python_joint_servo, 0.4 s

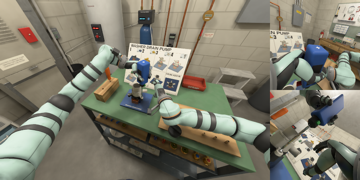R joints 70 43 -69 114 7 -81 113, 589 -18 113, 72 21 -66, 64 16 75, 60, tips 12 3 105, 20 75 106, 6 75 105. L joints 72 40 -29 80 139 -87 47, 532 30 231, -61 -61 -51, -71 70 1, 28, tips 14 -15 104, 20 -53 105, 6 -58 105. Torso joints 194. Base. Head 10 32. Camera 180 15 478, 72 14 -68, 17 -99 -3
right.servo_j([1.226, 0.744, -1.209, 1.989, 0.117, -1.416, 1.972])
right.gripper.move(0.060)
right.move_thumb(0.012, 0.003, 0.105)
right.move_index(0.020, 0.075, 0.106)
right.move_middle(0.006, 0.075, 0.105)
left.servo_j([1.261, 0.701, -0.498, 1.399, 2.430, -1.525, 0.827])
left.gripper.move(0.028)
left.move_thumb(0.014, -0.015, 0.104)
left.move_index(0.020, -0.053, 0.105)
left.move_middle(0.006, -0.058, 0.105)
torso.move(0.194)
base.move(0.000, 0.000, 0.000)
head.move(0.170, 0.560)

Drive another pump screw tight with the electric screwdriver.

right.servo_j([1.227, 0.743, -1.209, 1.987, 0.118, -1.415, 1.971])
right.move_middle(0.006, 0.075, 0.106)
left.servo_j([1.258, 0.701, -0.502, 1.396, 2.428, -1.530, 0.826])
left.gripper.move(0.013)
left.move_thumb(0.013, -0.040, 0.097)
left.move_index(0.018, -0.041, 0.101)
left.move_middle(0.005, -0.042, 0.099)
